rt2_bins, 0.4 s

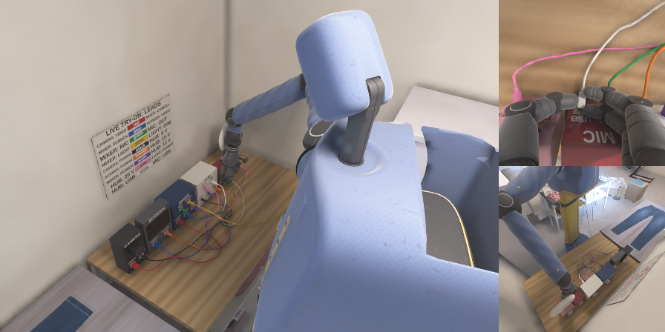R 538 -850 39, 6 1 -100, 24 97 2, 7, tips 0 -17 159, 15 12 163, -15 14 159. Base. Camera 96 514 1234, 19 -76 -61, -96 -28 4

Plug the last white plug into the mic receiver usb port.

0 120 131 126 125 132 126 222 128 126 128 128 133 126 128 134 128 128 128 128
